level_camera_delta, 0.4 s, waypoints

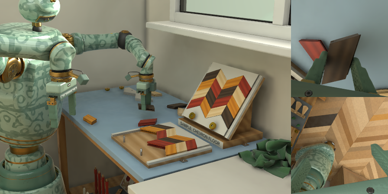R -255 413 1155, 0 100 0, -28 0 -96, 110. L 4 557 1716, 0 100 0, 40 0 91, 43. Base. Camera 628, 0 29 96, 100 0 0

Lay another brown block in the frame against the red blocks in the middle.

R500500500500500500500 L501499399499549501487 B500500500
